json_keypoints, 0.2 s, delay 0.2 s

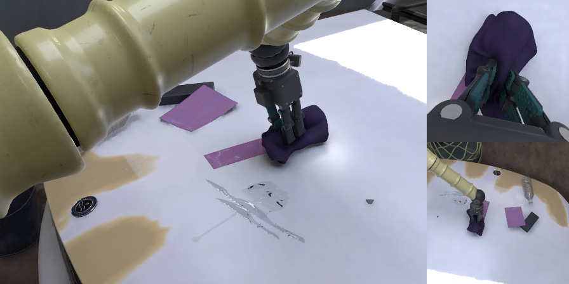R 893 -354 890, 28 -17 -94, -54 -84 0, 16. Camera -205 -606 1437, 83 32 -46, 36 -93 0
{"arm": {"points": [859.0, -333.0, 1003.0, 902.3, -338.9, 889.7, 882.9, -369.1, 889.6]}}

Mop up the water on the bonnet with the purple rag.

{"arm": {"points": [847.5, -332.0, 1076.6, 888.5, -341.3, 963.4, 873.4, -365.0, 963.3]}}
